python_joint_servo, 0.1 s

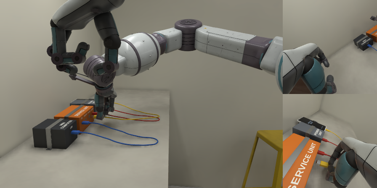R joints -33 128 56 98 76 -104 152, 747 -465 34, 12 -9 -99, -33 -94 5, 0, tips 24 46 133, 28 65 136, 9 55 81. L joints 152 36 -94 109 82 -76 63, 725 6 275, 0 0 -100, -97 22 0, 16, tips 24 -32 133, 25 -84 135, 9 -54 93. Torso joints 318. Base. Camera 642 444 337, -5 -97 -22, -100 5 0
right.servo_j([-0.568, 2.227, 0.969, 1.714, 1.325, -1.814, 2.660])
right.gripper.move(0.000)
right.move_thumb(0.024, 0.046, 0.133)
right.move_index(0.028, 0.065, 0.136)
right.move_middle(0.009, 0.055, 0.081)
left.servo_j([2.648, 0.627, -1.644, 1.898, 1.434, -1.325, 1.101])
left.gripper.move(0.016)
left.move_thumb(0.024, -0.032, 0.133)
left.move_index(0.025, -0.084, 0.135)
left.move_middle(0.009, -0.054, 0.093)
torso.move(0.318)
base.move(0.000, 0.000, 0.000)

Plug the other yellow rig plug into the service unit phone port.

right.servo_j([-0.568, 2.230, 0.969, 1.704, 1.325, -1.811, 2.653])
right.move_thumb(0.024, 0.049, 0.132)
right.move_index(0.028, 0.061, 0.134)
right.move_middle(0.009, 0.056, 0.080)
left.gripper.move(0.017)
left.move_thumb(0.025, -0.032, 0.133)
left.move_index(0.025, -0.084, 0.136)
